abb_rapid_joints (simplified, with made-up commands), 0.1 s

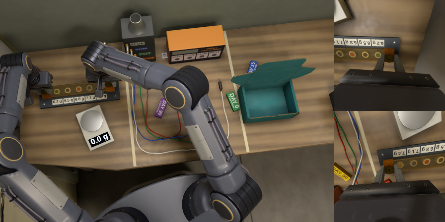R joints -22 65 11 60 -30 68 56, 562 50 886, 0 1 -100, 25 97 0, 26. L joints 10 52 10 63 -31 68 -6, 609 276 887, 0 0 -100, 26 97 0, 25. Torso joints 501. Base. Camera 109 -14 1965, 26 -9 -96, -32 -95 0
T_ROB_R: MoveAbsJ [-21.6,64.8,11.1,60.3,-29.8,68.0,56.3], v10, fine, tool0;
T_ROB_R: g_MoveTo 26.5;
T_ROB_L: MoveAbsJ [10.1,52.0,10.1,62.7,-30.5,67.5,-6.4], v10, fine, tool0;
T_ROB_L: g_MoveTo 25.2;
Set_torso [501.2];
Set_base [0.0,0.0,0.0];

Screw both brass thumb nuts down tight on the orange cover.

T_ROB_R: MoveAbsJ [-21.4,64.9,11.6,60.3,-30.3,68.3,53.1], v20, fine, tool0;
T_ROB_R: g_MoveTo 20.1;
T_ROB_L: MoveAbsJ [9.8,51.9,9.3,62.8,-29.8,67.3,-3.2], v40, fine, tool0;
T_ROB_L: g_MoveTo 19.9;
